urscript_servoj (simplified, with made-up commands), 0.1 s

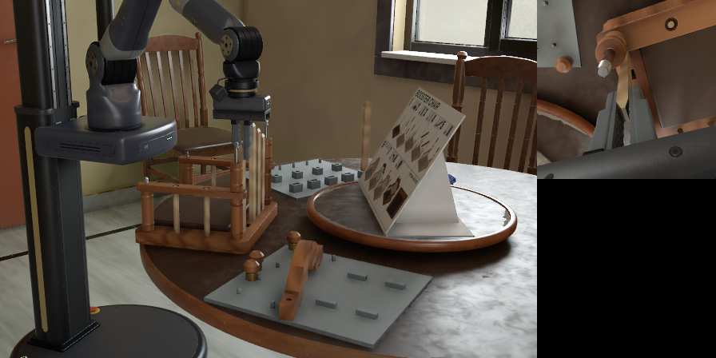R joints 28 52 63 0 65 -126, 558 -263 202, 1 0 -100, -99 -13 -1, 9. Torso joints 546. Base. Camera 1131 -1525 535, -36 89 -27, 93 38 1
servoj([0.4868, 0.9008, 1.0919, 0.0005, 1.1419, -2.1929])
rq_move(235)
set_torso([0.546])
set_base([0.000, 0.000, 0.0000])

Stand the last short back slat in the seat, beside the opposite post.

servoj([0.4860, 0.9181, 1.1008, 0.0003, 1.1171, -2.1920])
rq_move(255)
set_base([0.000, 0.000, -0.0003])
